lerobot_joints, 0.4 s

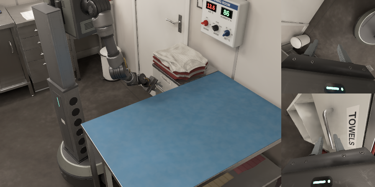R joints -1 18 -38 63 27 -18 -50, 464 -315 717, 75 -15 -65, 63 -14 76, 35. L joints 83 52 -118 116 -52 -31 77, 453 340 980, 26 0 -97, -91 -34 -24, 64. Torso joints 931. Base. Camera -814 -1602 1959, 53 62 -58, 74 -67 -4
{"right_j1.pos": -0.7, "right_j2.pos": 18.0, "right_j3.pos": -38.5, "right_j4.pos": 63.4, "right_j5.pos": 26.6, "right_j6.pos": -17.7, "right_j7.pos": -50.3, "right_grip.pos": 32, "left_j1.pos": 82.7, "left_j2.pos": 52.4, "left_j3.pos": -117.6, "left_j4.pos": 116.5, "left_j5.pos": -52.4, "left_j6.pos": -31.0, "left_j7.pos": 76.7, "left_grip.pos": 58, "t1.pos": 930.6, "forward.pos": 0.0, "left.pos": 0.0, "turn_left.pos": 0.0}

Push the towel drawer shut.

{"right_j1.pos": -6.1, "right_j2.pos": 21.0, "right_j3.pos": -38.9, "right_j4.pos": 75.2, "right_j5.pos": 29.7, "right_j6.pos": -23.3, "right_j7.pos": -53.2, "right_grip.pos": 43, "left_j1.pos": 82.7, "left_j2.pos": 52.5, "left_j3.pos": -117.6, "left_j4.pos": 116.5, "left_j5.pos": -52.4, "left_j6.pos": -31.0, "left_j7.pos": 76.7, "left_grip.pos": 67, "t1.pos": 930.6, "forward.pos": 0.0, "left.pos": 0.0, "turn_left.pos": 0.0}
